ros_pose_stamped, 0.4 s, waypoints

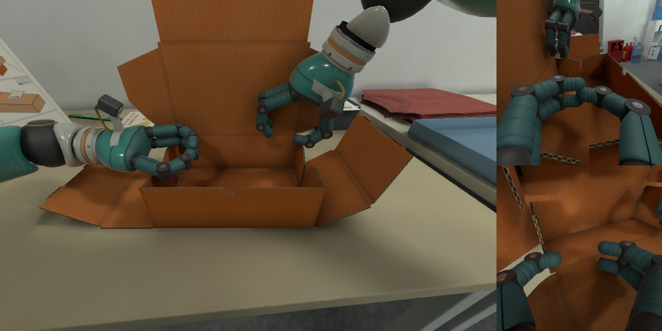R 524 -60 92, 25 40 -88, -3 91 41, 42, tips 0 -30 129, 12 30 131, -12 29 131. L 475 80 91, 1 -100 -7, -99 0 -14, 0, tips 0 5 127, 12 -2 129, -12 -2 129. Base. Head 0 35. Camera 194 0 259, 82 0 -57, 0 -100 0
right_pose: {position: {x: 0.5242, y: -0.0600, z: 0.0916}, orientation: {x: 0.011, y: 0.970, z: 0.208, w: 0.126}}
right_gripper: {position: 0.0422}
right_thumb: {thumb_x: 0.0000, thumb_y: -0.0299, thumb_z: 0.1287}
right_index: {index_x: 0.0115, index_y: 0.0295, index_z: 0.1308}
right_middle: {middle_x: -0.0115, middle_y: 0.0293, middle_z: 0.1308}
left_pose: {position: {x: 0.4746, y: 0.0801, z: 0.0915}, orientation: {x: 0.482, y: -0.549, z: 0.518, w: 0.445}}
left_gripper: {position: 0.0000}
left_thumb: {thumb_x: 0.0000, thumb_y: 0.0050, thumb_z: 0.1266}
left_index: {index_x: 0.0115, index_y: -0.0019, index_z: 0.1290}
left_middle: {middle_x: -0.0115, middle_y: -0.0018, middle_z: 0.1290}
base: {forward: 0.0000, left: 0.0000, turn_left: 0.000}
head: {pan: 0.001, tilt: 0.609}

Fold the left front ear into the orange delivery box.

right_pose: {position: {x: 0.5188, y: -0.0637, z: 0.0940}, orientation: {x: 0.015, y: 0.970, z: 0.216, w: 0.112}}
right_gripper: {position: 0.0495}
right_thumb: {thumb_x: 0.0000, thumb_y: -0.0372, thumb_z: 0.1324}
right_index: {index_x: 0.0115, index_y: 0.0296, index_z: 0.1307}
right_middle: {middle_x: -0.0115, middle_y: 0.0296, middle_z: 0.1309}
left_pose: {position: {x: 0.4751, y: 0.0802, z: 0.0887}, orientation: {x: 0.479, y: -0.548, z: 0.521, w: 0.445}}
left_thumb: {thumb_x: 0.0000, thumb_y: 0.0081, thumb_z: 0.1279}
left_index: {index_x: 0.0115, index_y: -0.0042, index_z: 0.1295}
left_middle: {middle_x: -0.0115, middle_y: -0.0041, middle_z: 0.1295}
base: {forward: -0.0001, left: 0.0001, turn_left: 0.000}
